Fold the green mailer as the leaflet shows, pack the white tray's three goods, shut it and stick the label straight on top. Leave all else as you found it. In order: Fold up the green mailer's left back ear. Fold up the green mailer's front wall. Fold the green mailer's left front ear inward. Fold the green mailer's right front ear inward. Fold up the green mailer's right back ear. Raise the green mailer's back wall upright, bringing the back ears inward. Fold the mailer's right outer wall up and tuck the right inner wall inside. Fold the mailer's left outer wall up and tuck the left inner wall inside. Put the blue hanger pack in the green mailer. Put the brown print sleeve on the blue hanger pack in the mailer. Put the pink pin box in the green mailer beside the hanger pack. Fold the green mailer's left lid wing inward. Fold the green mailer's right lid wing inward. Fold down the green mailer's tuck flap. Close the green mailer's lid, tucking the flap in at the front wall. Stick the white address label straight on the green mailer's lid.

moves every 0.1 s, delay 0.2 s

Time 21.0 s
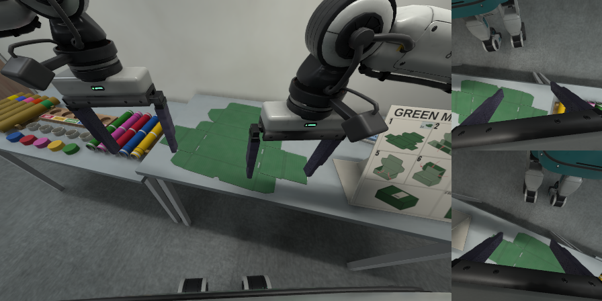C547 R533574304500600500400500497128e606518292 L453565315500600500400500497128e389509278

hold
B499500504
B497500513
B494500526
L499500499 B491500538
R499500500 B488499549
B486499559
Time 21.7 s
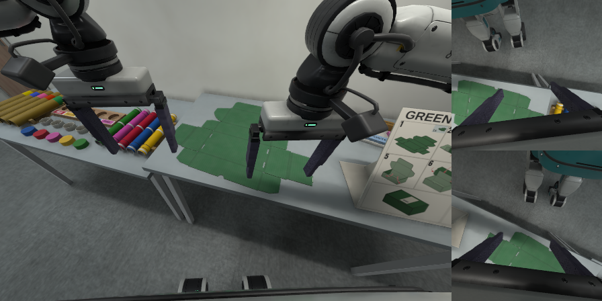C547 R533574304500600500400500497128e607518291 L453565315500600500400500497128e390509281

B484499566
L499500500 B483499571
R499499500 B482499574
B482499575
B483499573
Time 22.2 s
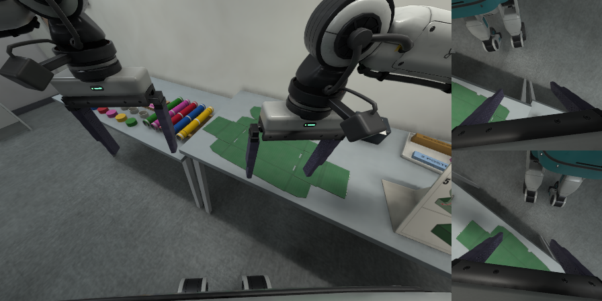C547 R533574305500600500400500497128e608518290 L453565315500600500400500497128e391510282

B484499569
B485499563
B487499555
B489499545
R501501500 B492500533
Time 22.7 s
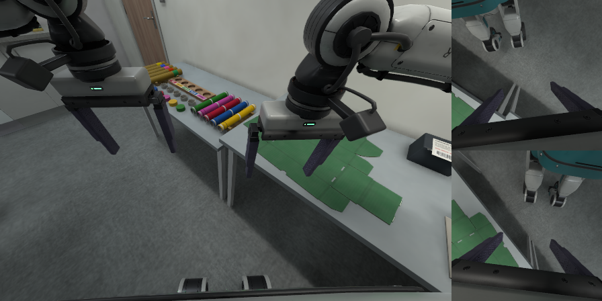C547 R532574305500600500400500497128e607518291 L453565315500600500400500497128e390510281

B495500521
R501500500 L501500501 B499500509
B506500502
B517500502
R500501501 L500501501 B529500505
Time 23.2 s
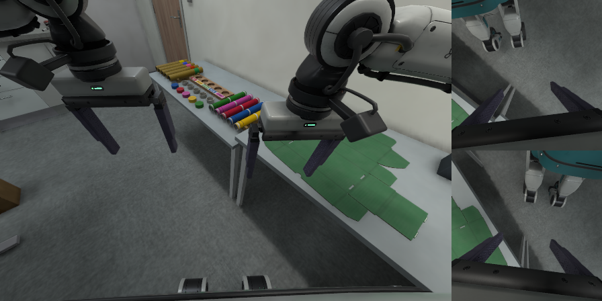C547 R533574305500600500400500497128e606518293 L453565315500600500400500497128e389510278

B539500508
B548501510
B556501511
B561501512
B564500512
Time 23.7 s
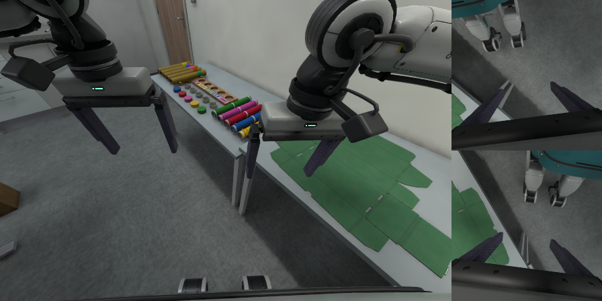C547 R533574305500600500400500497128e606518289 L453565315500600500400500497128e389510276

B565500512
B563501512
B559501512
B554501511
B547500509
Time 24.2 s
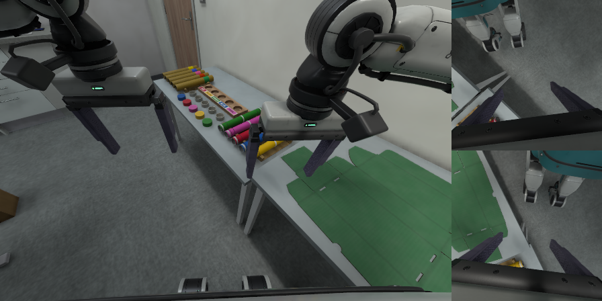C547 R533574304500600500400500497128e606518288 L453565315500600500400500497128e389509275

B537500507
B526500505
B515500503
B505500500
B500500494
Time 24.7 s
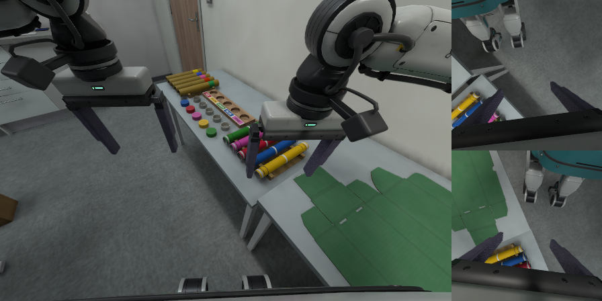C547 R533574304500600500400500497128e606518291 L453565315500600500400500497128e389509278

B499500485
B500500475
L501500501 B501500466
R501500500 B501500459
B501500451
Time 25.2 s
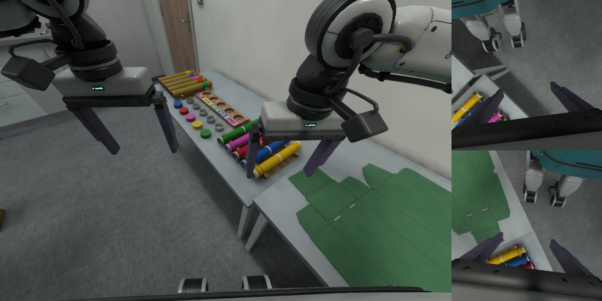C547 R533574304500600500400500497128e606518292 L453565315500600500400500497128e389510279

B501500444
B500500438
B500500432
L501500500 B501500427
R501500500 B501500424
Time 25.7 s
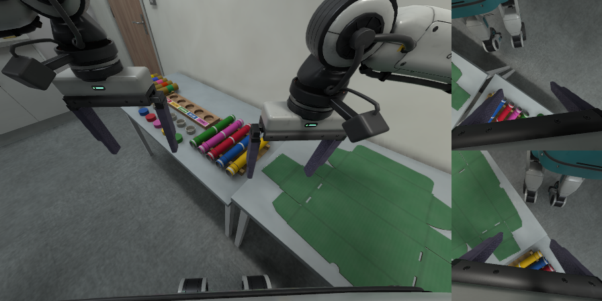C547 R533574304500600500400500497128e606518292 L454565315500600500400500497128e389509279

B501500422
B500500420
B500500419
B501500419
B501500421
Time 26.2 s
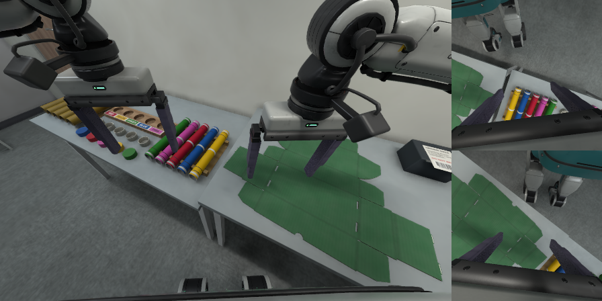C547 R533574304500600500400500497128e604518295 L454565316500600500400500497128e387509275

B501500424
B500500427
B500500431
B501500437
B501500443
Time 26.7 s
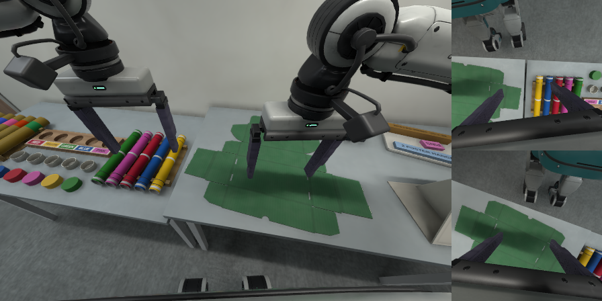C547 R533574304500600500400500497128e604518295 L454565316500600500400500497128e388509276

R499500500 L499500500 B500500450
B500500457
B500500465
B500500474
B500500483
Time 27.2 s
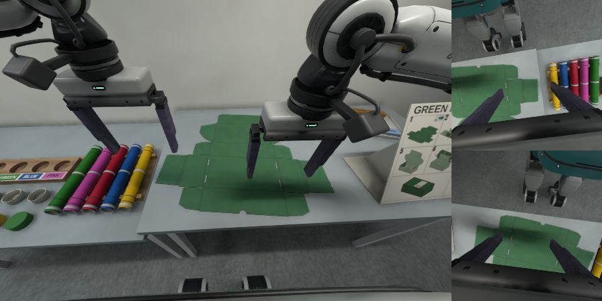C547 R533574304500600500400500497128e605518294 L454565315500600500400500497128e388509277

R499500500 L499500499 B501500492
hold
hold
hold
hold
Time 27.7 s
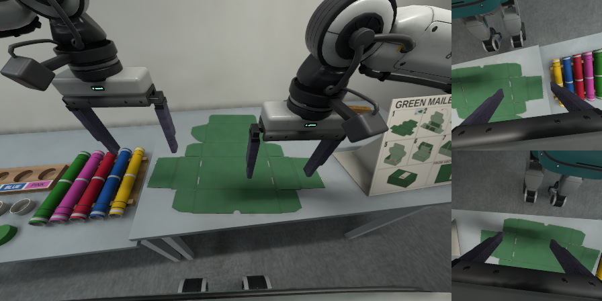C547 R533574304500600500400500497128e606518292 L453565315500600500400500497128e389509278

hold
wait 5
R497508511 L501511511500501500460
R494517523 L502523524499502500460
R492525532500501500500 L502532534499503500460
R491529536 L503536538500503500460
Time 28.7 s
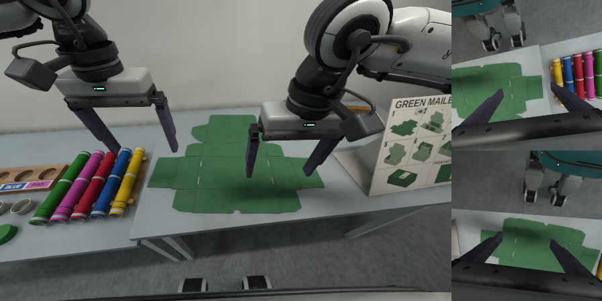C547 R533574305500600500400500497128e605519293 L454566316500600500400500497128e389510280

R490530538500501500500 L503537539500503500460
R490530539 L502538540500503500460
R490530539501501500500 L502538540500503500460e521515518
R490530539 L503538540500503500460
R490530538501501501500 L503537540500503500466
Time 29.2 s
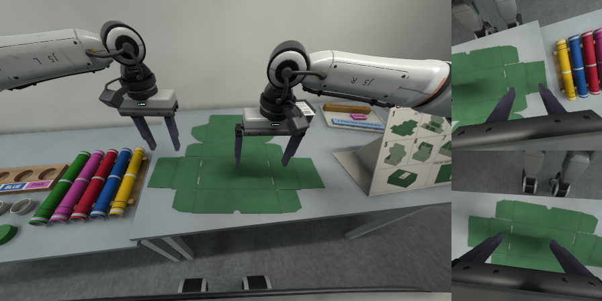C547 R527591325500600499400500498128e597527300 L455586337500600498400500503053e398520290

R491529535501502501500 L503537539500503500500
R494525526 L503532534501503500500
R496520516e489506504 L502524526501502500500
R497516509 L501512515
R498514505 L500504505501501500500
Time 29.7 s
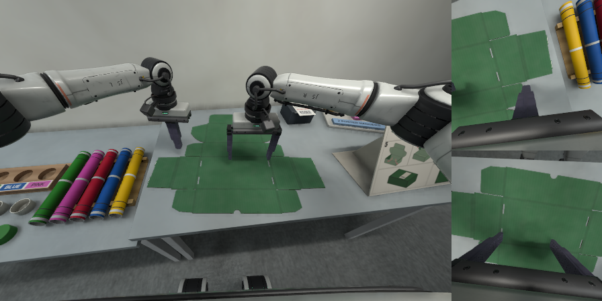C547 R523605343500600499400500501128e586535304 L456604356500600495400500508000e413530299

R499514502 L500500501
R500513501
R500513501
R500512501
R500513501
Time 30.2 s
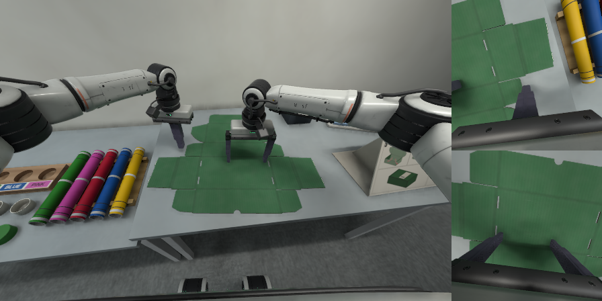C547 R522614346500600500400500501128e584538305 L457609361500600496400500510000e417532301

hold
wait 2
R500514501
L500502503
hold
hold
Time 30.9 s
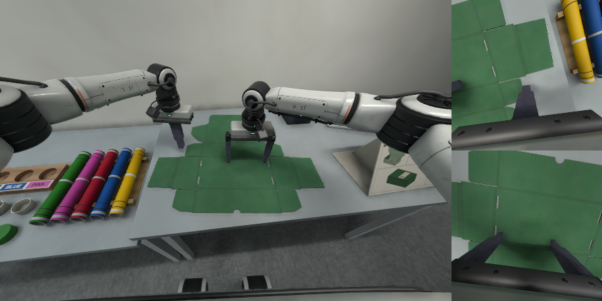C547 R522615347500600500400500501128e584539306 L457609361500600497400500510000e417533301

L500501502
hold
L500502502
L500508501
R500515501 L500514501
L499517502
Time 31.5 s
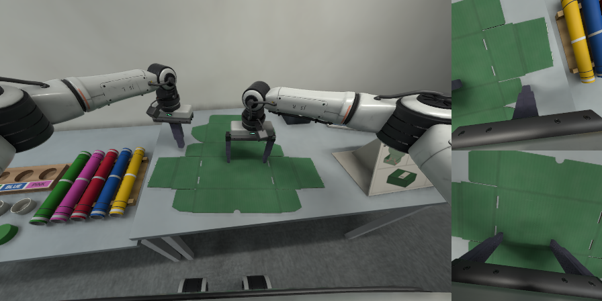C547 R522615347500600500400500501128e584539306 L457609362500600497400500510000e417533302

L500515502500499499500
L504509501
L508503502500500500500
L508500502503501500500
L506497502508500499500
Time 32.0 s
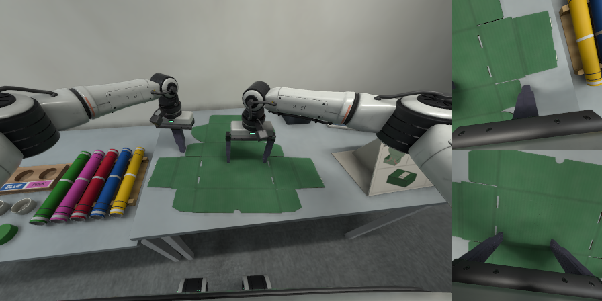C547 R522615347500600500400500501128e584539306 L457615362500600497400501509000e417536302

L506493502512500499500
L507490502514500499500
L510488501515499498500
L512486501513498497500
L516485500507496497500
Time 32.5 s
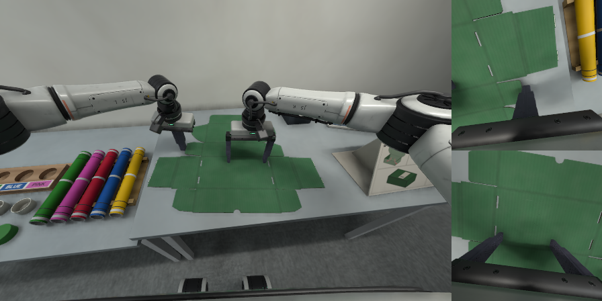C547 R522615347500600500400500501128e584539306 L458613362498599513400497508000e410532299

L520485500502495497500
L524488500
L527492500499500497500
L531499500496501498500
L529504502493500499500
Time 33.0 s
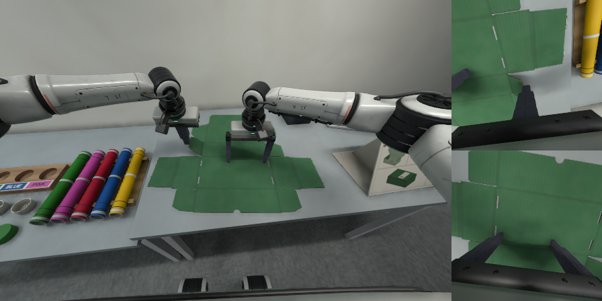C547 R522615347500600500400500501128e584539306 L465603362499596527400499500000e408527298

L528508502490500499500
L526513502488500499500
L522518502486500500500
L517521501487500500500
L512521501493500500500
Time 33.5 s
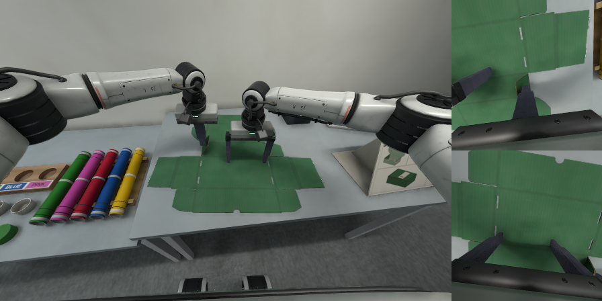C547 R522615347500600500400500501128e584539306 L480606362500600509400500500000e424530303

L506518502498500500500
L502512502
L501507502
hold
hold
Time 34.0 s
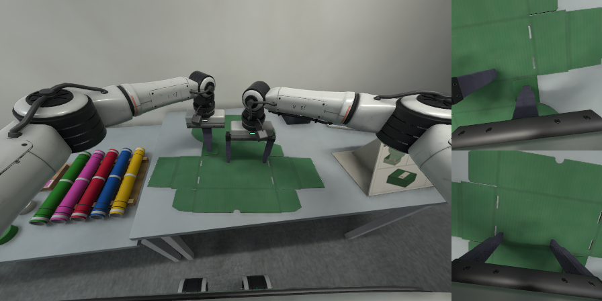C547 R522615347500600500400500501128e584539306 L485613362500600500400500500000e437536305

L495488498
L489472491500498500500
L488471477500488500500e466475494
L491481463499477500500
L495490453499471500500
L499496450499469500500
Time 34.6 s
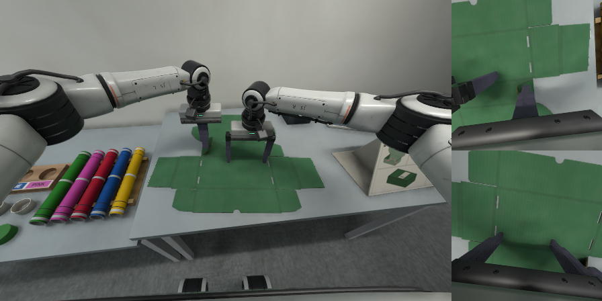C547 R522615347500600500400500501128e584539306 L481605356500600501400500493000e428530304

L504501451499468500500
L509504453499467500500
L514507456499466500500
L518509459499466501500e508494502
L520510460499467501500e514494504
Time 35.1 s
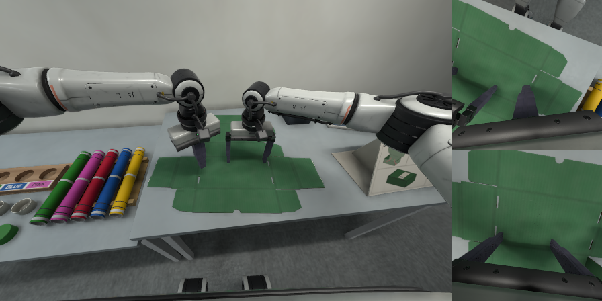C547 R522615347500600500400500501128e584539306 L482602329500600501420501440000e414524300

L521510461500467501500
L522510461500466500500
L521511461499467500500
L518512466499470501500
L515514473500474501500
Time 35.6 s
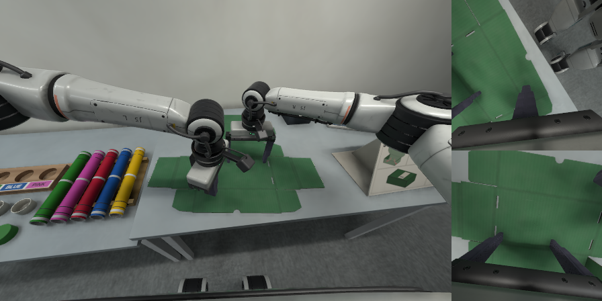C547 R522615347500600500400500501128e584539306 L493606307498600502471501404000e421521302

L510518483500484500500
L505520494
L501514505499499499500
L501505511
L500499511500500496500
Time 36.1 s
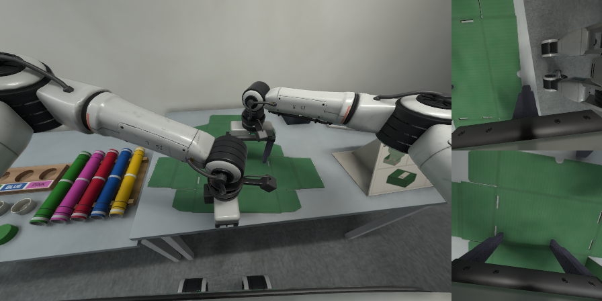C547 R522615347500600500400500501128e584539306 L500615294496600501508501400000e431525304

L500496509501500492500
L501491509501500487500e469498493
L501488509501500485500
L502485511502501484500
L501482512502503486500
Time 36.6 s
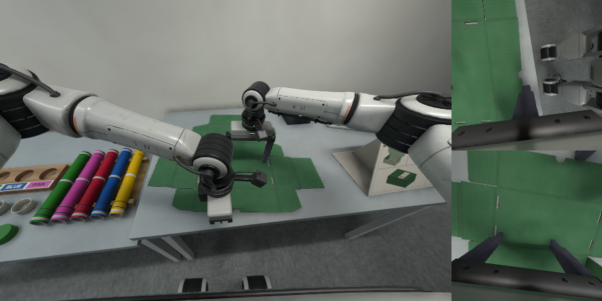C547 R522615348500600500400500501128e584539306 L499614295507600499507498400000e423526303

L501478517503505491500
L501477522503505496500
L502478529503503499500
L500481535
L494486543502500501500
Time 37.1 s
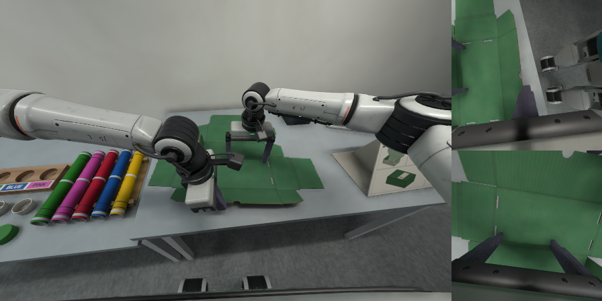C547 R522616348500600500400500502127e584539306 L499606298526597498501498400000e408526298

L486493549502499503500
L479505549502499504500
L479512545501499504500
L484520540
L491524533
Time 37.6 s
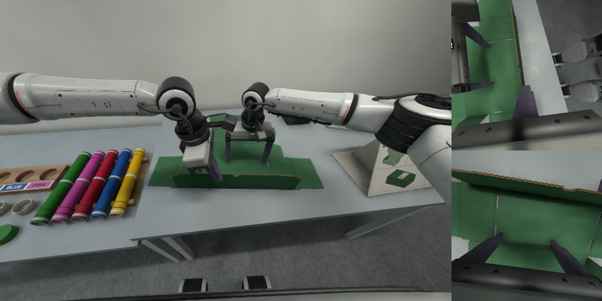C547 R522616348500600500400500502127e583539306 L496598316524597499499499400000e408525297

L494524524
L495521518
L495520516
L495519514
hold
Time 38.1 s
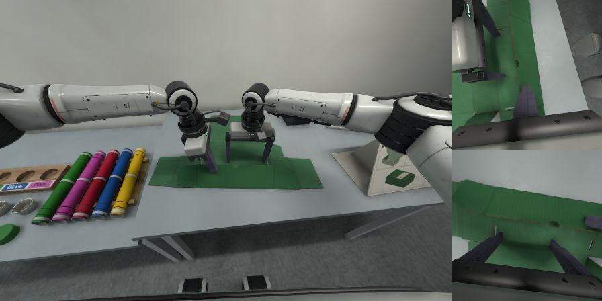C547 R522616348500600501400500502127e583539307 L492606330522597498499498400000e410530300

hold
hold
hold
hold
hold
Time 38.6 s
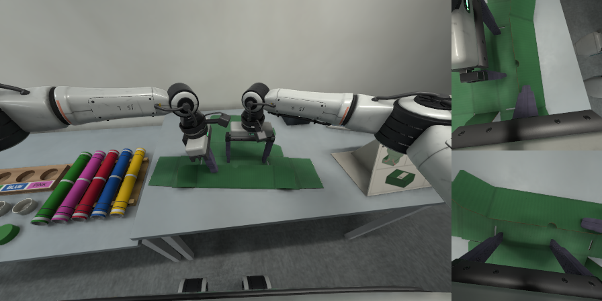C547 R522616348500600501400500502127e583539307 L492607331522598498499498400000e411531300

hold
hold
L495508508
Le499496499
L494504507
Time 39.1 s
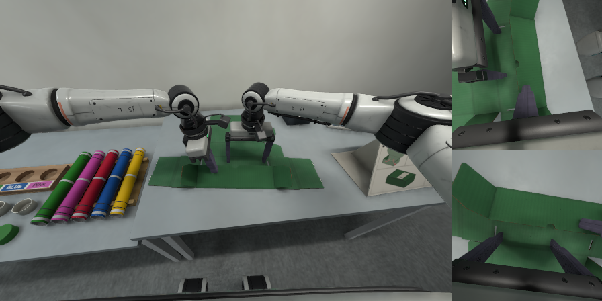C547 R522616348500600501400500502127e583539306 L492609331522598499499499400000e411531300

L489492505501500501500
L482478502
L481470490
L482469477501501500534
L482474468500501499500
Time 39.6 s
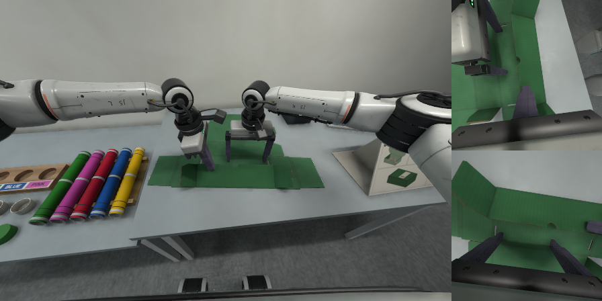C547 R522614348500600500400500502127e584538306 L488603331522598499499500400000e408527297

L482480464
L481490461499500499500
L480500459
L478511462
L478519467499500499500
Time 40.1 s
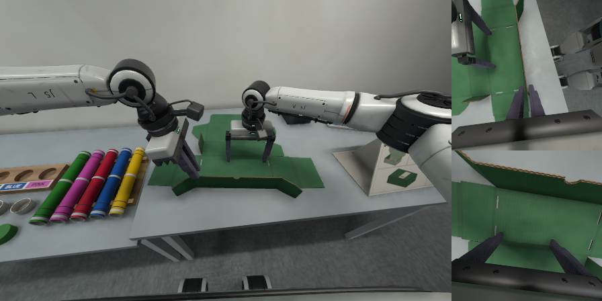C547 R522615348500600500400500502127e583538306 L479591314523597500499501400025e393521287

L480528478e479511479
L483534492
L488524514
L493510534
L494502546
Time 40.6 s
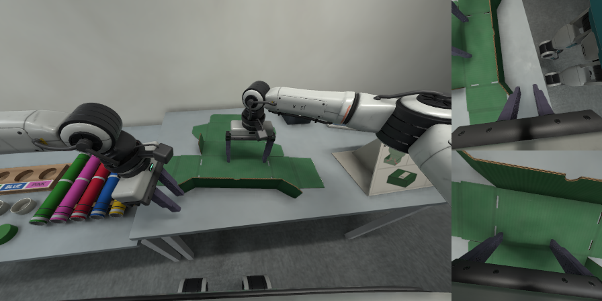C547 R522615348500600500400500502127e584539306 L468602299525597501499501400034e381527275

L494501547
L506501534
L522501517
L533500506e524496522
L537501501e525494521
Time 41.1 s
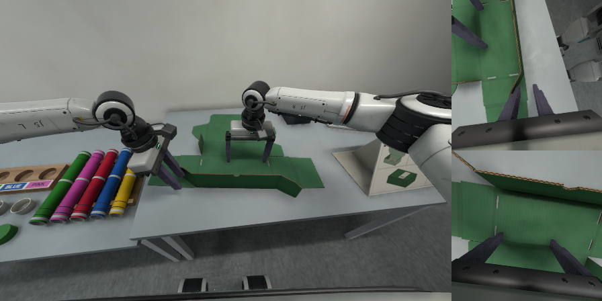C547 R522615348500600500400500502127e584539306 L466605319525597499499500400034e386529281

L533501500
L530501500500500499482
L523500500
L510501500
L503501500
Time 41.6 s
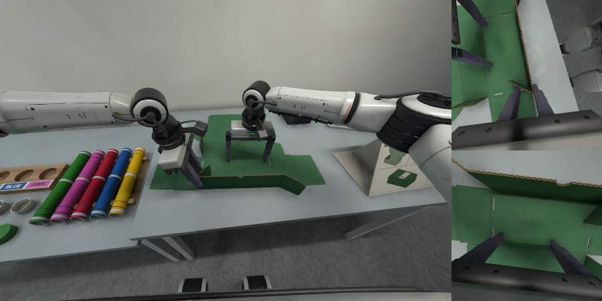C547 R522615347500600500400500501128e584539306 L482605320524597500498500400034e398527292

L502501501500500499497
hold
L500501502500501499493
L500501502500501500493
L500501504501500500495
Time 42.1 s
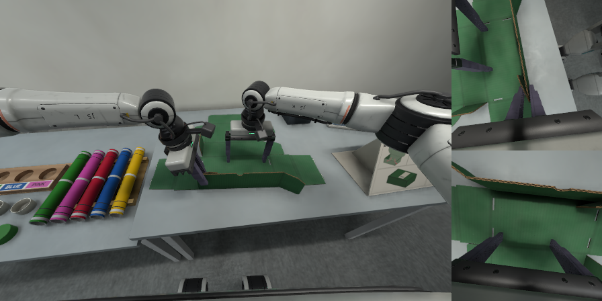C547 R522615348500600500400500501128e584539306 L485605319524597500499500400015e400527293

L500501505501500500495
hold
hold
R503498497499500500460
R507482495499503501460
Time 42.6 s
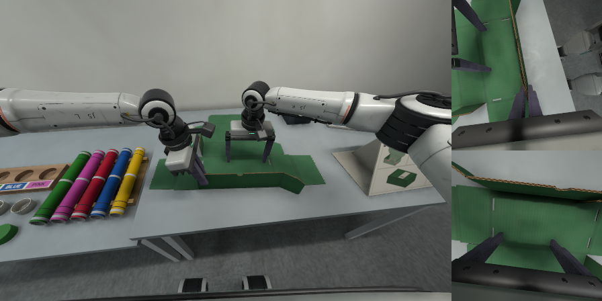C547 R522615348500600500400500501128e584539306 L485605318524597498499498400008e400528293

R513471491499514503460
R520470485498526504460
R525474483498531504460
R527475481497531504460 L500501500500500500500
R527476481497531505460
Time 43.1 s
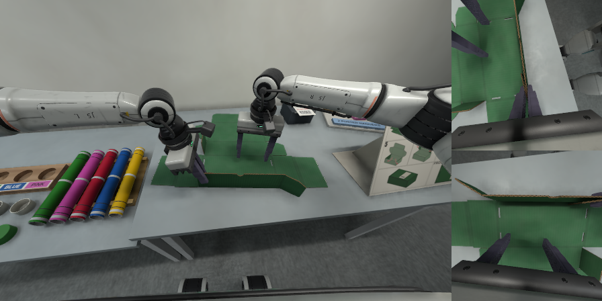C547 R527605343497600499402497522088e592534302 L485604319524597500498500400007e399527292

R526477481497531505479
R524480476496531504500
R522484470496531504500e533493471
R519491462495529504500
R515496455494528504500
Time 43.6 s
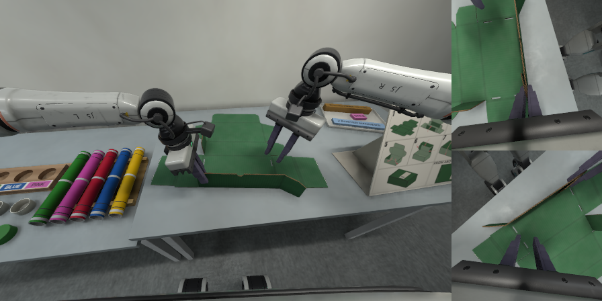C547 R541592332487599499432492573034e612530290 L485605319524597500499500400007e399527292

R512500451494528504500
R511503451494526504500
R512512457494523504500
R513522466495519503500
R512533481497510502500
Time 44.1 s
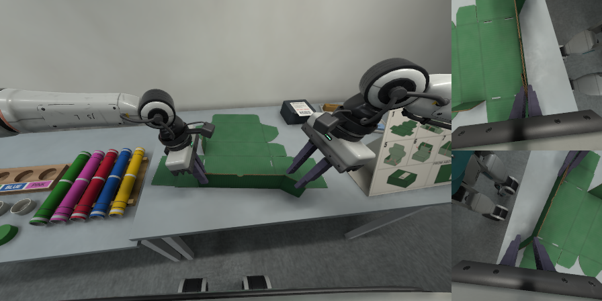C547 R550590308479598500479496598034e629531270 L485605319524597500499500400007e399527292

R511538497498503501500
R508526519
R505509537e492500520
R505501545e489498525
R505500545e488498525
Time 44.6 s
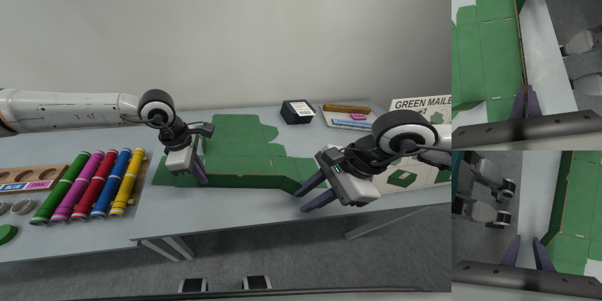C547 R556605302475597499497500600034e634536260 L485605319524597500499500400007e399527292

R493500531
R476499515
R466499504
R464500499 L500501499
R468500498
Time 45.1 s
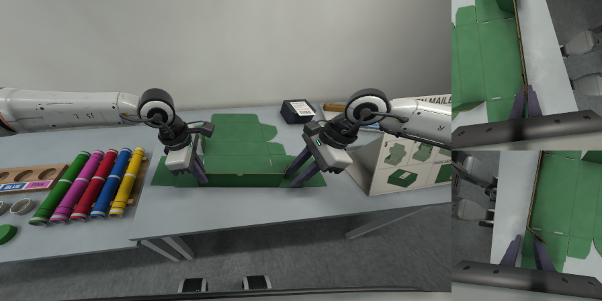C547 R553605320476597498497501600034e627535273 L485605319524597500499500400007e399527292

R475500499501500500482
R484500498
R492500497500500501466
hold
hold
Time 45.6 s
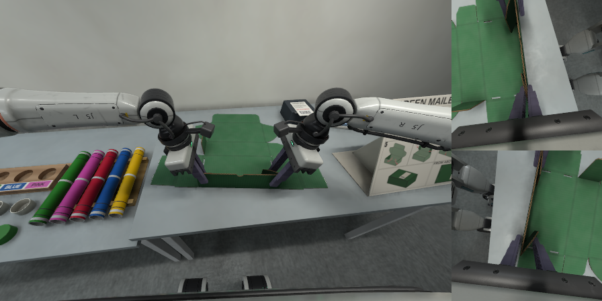C547 R538605319476597499497500600023e620535283 L485605319524597500499500400007e399527292

hold
hold
hold
R490500498 L492501498
R481500496 L483501496
R476500496 L478501496
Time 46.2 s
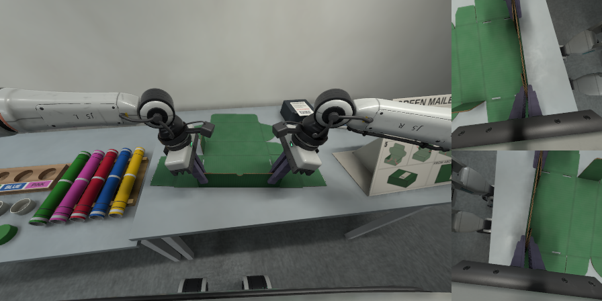C547 R538605319476597500499500600009e620536283 L484605319524597500499500400007e399527292

R477500496e484497515 L479501496
R478500496 L480501496
R480500496 L482501497
R486500497 L488501498
R493500498 L495501499
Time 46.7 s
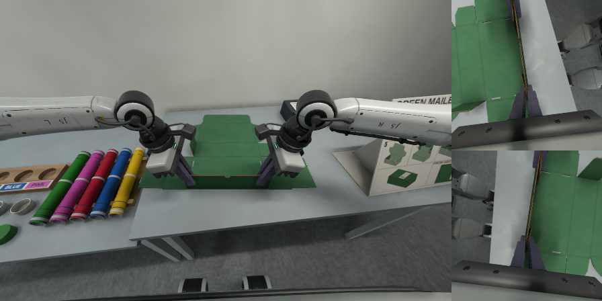C547 R528605317476597500499500600008e613535289 L475605317524597500500500400007e390528285

R497500499
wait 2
L501501500500502500540
L501501501500502500540
L501501501500501500540
L501501501500501500540
